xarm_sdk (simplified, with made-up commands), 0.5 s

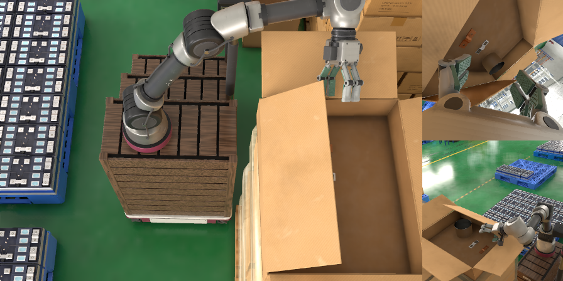R 398 495 1397, 80 -2 -60, 55 44 71, 90. Camera 1107 166 2652, -41 -1 -91, -2 100 0
arm.set_servo_cartesian([398.3, 494.7, 1396.5, 130.2, 21.2, 105.7])
arm.set_gripper_position(683)

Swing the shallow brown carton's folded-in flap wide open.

arm.set_servo_cartesian([417.3, 466.8, 1429.6, 130.3, 21.1, 105.8])
